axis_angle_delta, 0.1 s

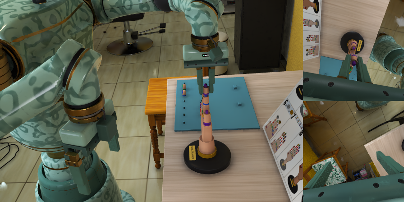R 440 -363 1044, 0 0 -100, 0 100 0, 110. L 564 1 1022, 0 -1 -100, -96 -30 0, 16. Base. Camera 741 -744 1463, -36 77 -52, 93 36 -11

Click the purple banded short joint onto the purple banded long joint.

right position: 0.0 0.0 0.0
left position: 0.0 -0.2 -0.5; gripper: 0.0
base: 0.0 0.0 0.0
